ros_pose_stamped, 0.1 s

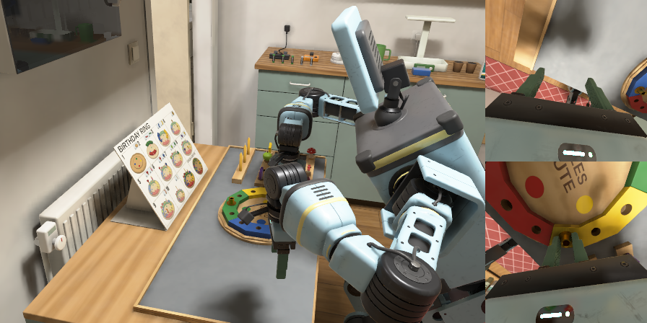R 425 -109 60, 0 1 -100, 97 -25 0, 23. L 390 353 150, 0 1 -100, 26 -96 -1, 80. Base. Camera 331 1111 781, 18 -88 -45, -98 -21 3
right_pose: {position: {x: 0.4246, y: -0.1091, z: 0.0597}, orientation: {x: -0.791, y: -0.612, z: -0.001, w: 0.003}}
right_gripper: {position: 0.0225}
left_pose: {position: {x: 0.3902, y: 0.3534, z: 0.1501}, orientation: {x: -0.991, y: -0.134, z: 0.001, w: 0.003}}
left_gripper: {position: 0.0797}
base: {forward: 0.0000, left: 0.0000, turn_left: 0.000}

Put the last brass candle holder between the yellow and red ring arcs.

right_pose: {position: {x: 0.4245, y: -0.1091, z: 0.0581}, orientation: {x: -0.791, y: -0.612, z: -0.001, w: 0.003}}
right_gripper: {position: 0.0268}
left_pose: {position: {x: 0.3904, y: 0.3534, z: 0.1501}, orientation: {x: -0.991, y: -0.134, z: 0.002, w: 0.003}}
base: {forward: 0.0000, left: 0.0001, turn_left: 0.000}
